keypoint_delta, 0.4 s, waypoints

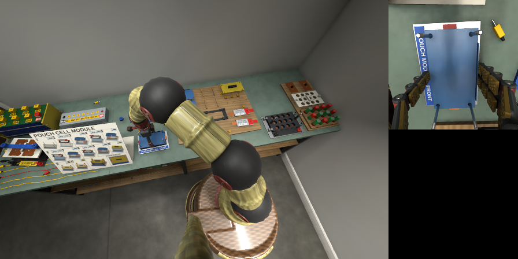R -272 894 383, 0 100 0, -21 0 98, 94. Camera 942, 0 89 45, 100 0 0

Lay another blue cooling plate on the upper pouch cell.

R500500500504500486496500515
